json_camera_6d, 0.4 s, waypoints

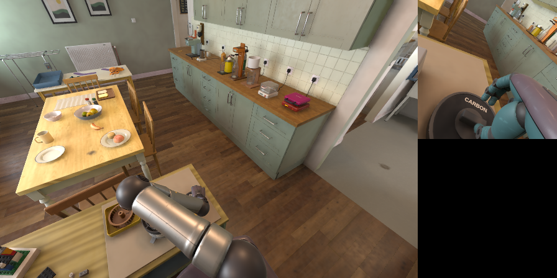R -86 343 981, -12 59 80, -10 -81 58, 39, tips 15 20 124, 24 74 125, 6 74 126, -10 40 66, -21 39 60. Base. Camera 1766, 0 -76 -65
{"arm": {"position": [-0.086, 0.343, 0.981], "rotation": [-0.988, 0.004, -0.157, -0.096, -0.806, 0.584], "gripper": 0.039, "thumb": [0.015, 0.020, 0.124], "index": [0.024, 0.074, 0.125], "middle": [0.006, 0.074, 0.126], "ring": [-0.010, 0.040, 0.066], "little": [-0.021, 0.039, 0.060]}, "base": [0.000, 0.000, 0.000]}

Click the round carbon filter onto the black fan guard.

{"arm": {"position": [-0.088, 0.358, 0.991], "rotation": [-0.988, 0.003, -0.156, -0.095, -0.806, 0.584], "gripper": 0.028, "thumb": [0.015, 0.025, 0.124], "index": [0.024, 0.070, 0.125], "middle": [0.006, 0.067, 0.126], "ring": [-0.010, 0.041, 0.066], "little": [-0.021, 0.039, 0.060]}, "base": [0.000, 0.000, 0.000]}
